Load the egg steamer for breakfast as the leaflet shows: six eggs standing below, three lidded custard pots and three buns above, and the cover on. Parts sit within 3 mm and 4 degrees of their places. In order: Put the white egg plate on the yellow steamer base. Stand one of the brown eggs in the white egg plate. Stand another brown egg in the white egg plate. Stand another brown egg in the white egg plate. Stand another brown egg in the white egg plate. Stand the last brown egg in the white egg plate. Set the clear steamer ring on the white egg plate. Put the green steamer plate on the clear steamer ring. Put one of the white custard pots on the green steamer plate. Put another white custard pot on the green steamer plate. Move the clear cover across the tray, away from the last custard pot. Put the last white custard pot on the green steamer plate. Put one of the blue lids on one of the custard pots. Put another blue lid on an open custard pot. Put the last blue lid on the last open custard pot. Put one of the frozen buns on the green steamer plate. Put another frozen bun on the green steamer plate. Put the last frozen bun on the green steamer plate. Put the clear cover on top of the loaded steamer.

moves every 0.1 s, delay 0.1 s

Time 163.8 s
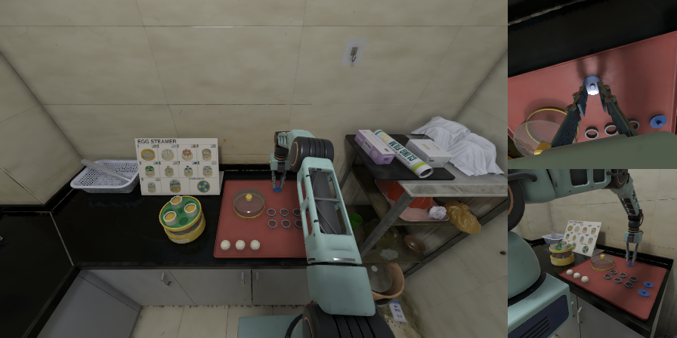C542 R533681423500600500600500502026e537574344

hold
R500502500
hold
hold
hold
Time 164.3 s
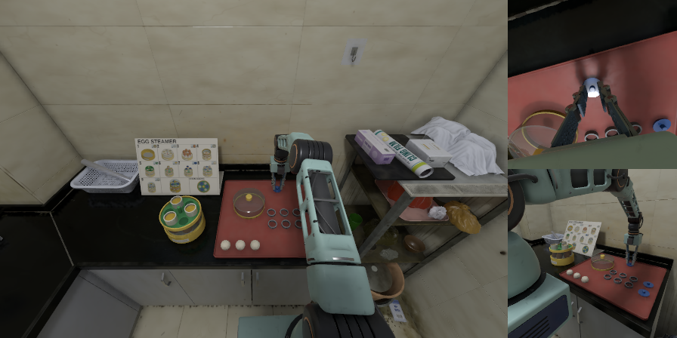C542 R533683423500600500600500502026e537575344

hold
R500500500500500500474
hold
hold
hold
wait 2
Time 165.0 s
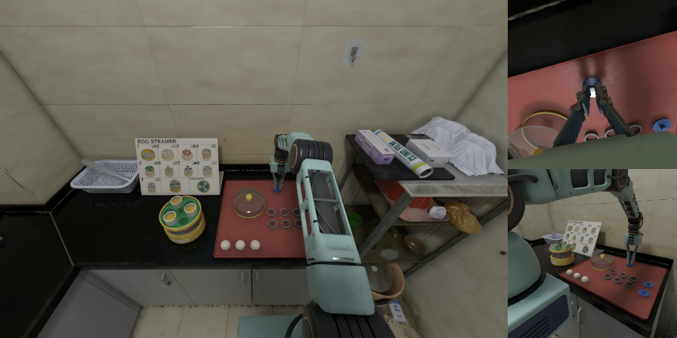C542 R533683423500600500600500502012e537575344

R500496500
R500491500
R497483499
R492474496
R483470490
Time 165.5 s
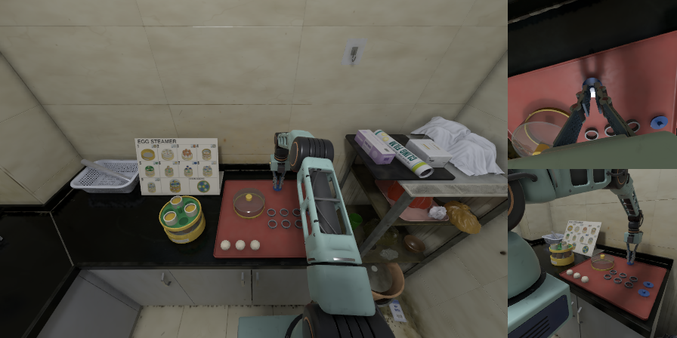C542 R532677422500600500600500501011e537569342

R471470483500499500500
R462473477500498500500e487464486
R458476475
R458478475499498500500
R456480475
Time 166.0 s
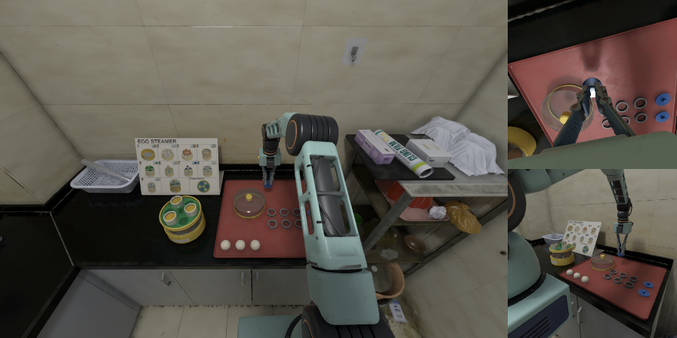C542 R516664413500600501600500503012e531553336

R455481474499498501500
R456482474499497500500
R457484475499497500500
R456485475
R454485474500498500500
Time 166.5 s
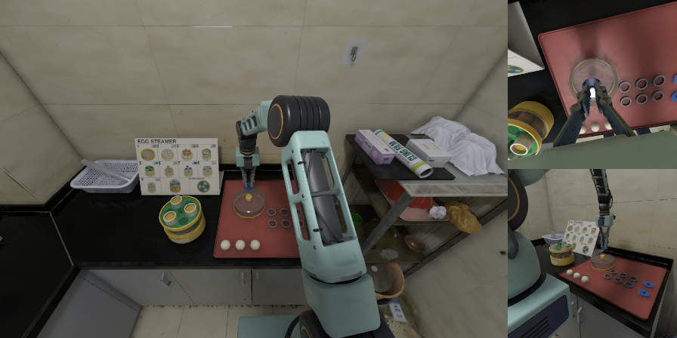C542 R490653398500600500600500508012e518539326

R454486473500497500500
R455487474
R454489474499498500500
R453490473499498500500
R454492474500498500500
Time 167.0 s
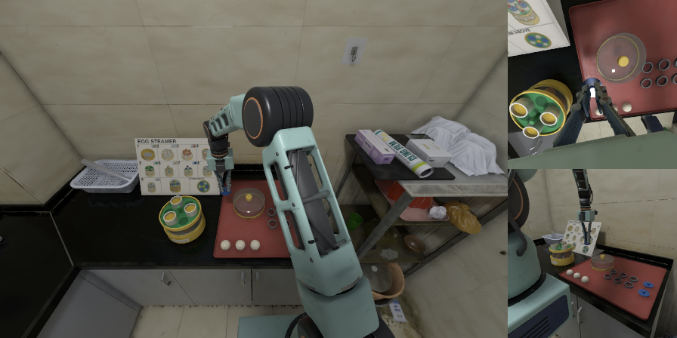C542 R464646383501600500599499512012e506535318

R455493474500497501500
R456495474500497501500
R460498477
R467501481500498500500
R476502487
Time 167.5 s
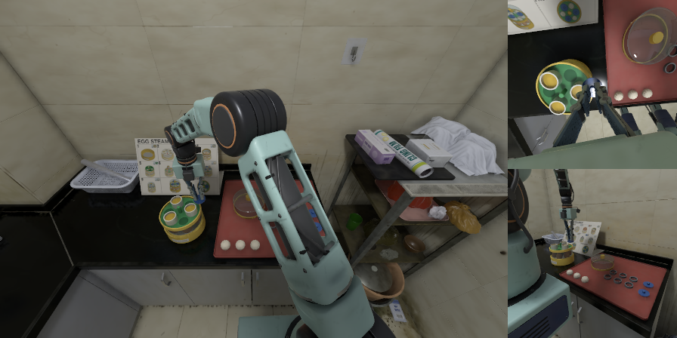C542 R441643369500600500599500516012e496535313

R486502492
R493501496
R497500498500499501500
R499500499
hold
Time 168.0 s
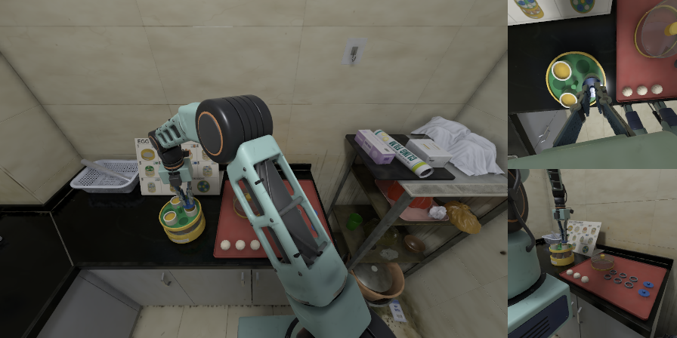C542 R435644366500600501598500518012e494536312

hold
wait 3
R500504500
R500509500
R500511500
R500509500
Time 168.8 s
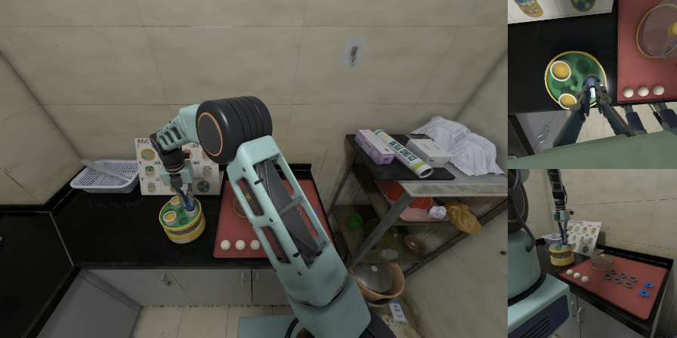C542 R435646366500600500598500518012e494537312

R500508500
R500507500
hold
hold
hold
R500500500500500500512
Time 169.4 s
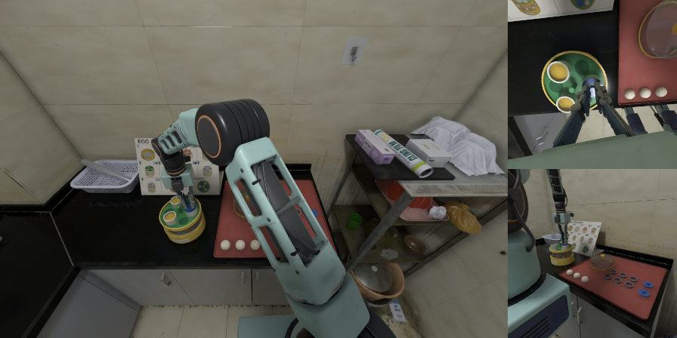C542 R435650366500600501598500518012e493538313

hold
hold
hold
R500497500
R500492500
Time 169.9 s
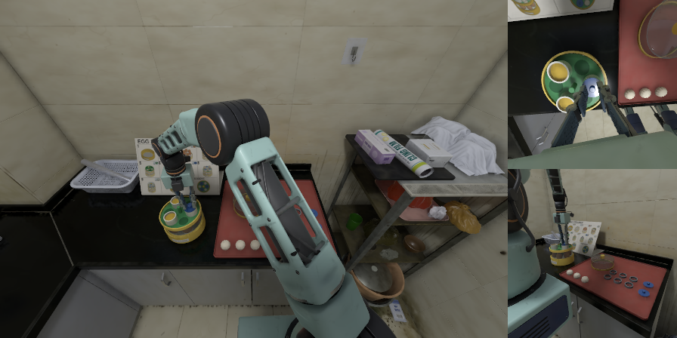C542 R435649366500600500598500518024e493538313

R502485500
R506481501
R518485502500500499503
R534495504
R546503506
